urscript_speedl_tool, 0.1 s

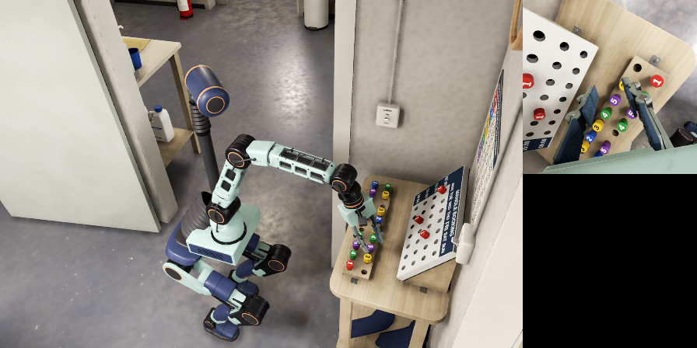R 245 1203 925, 33 93 -14, -88 25 -40, 45. Base. Camera 2115, -7 68 73, 100 10 0

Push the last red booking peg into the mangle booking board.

speedl(in_tool([-0.034, 0.171, 0.034, -0.52, -0.50, -0.01]), a=5)
rq_move(172)
set_base([0.000, 0.000, 0.00])
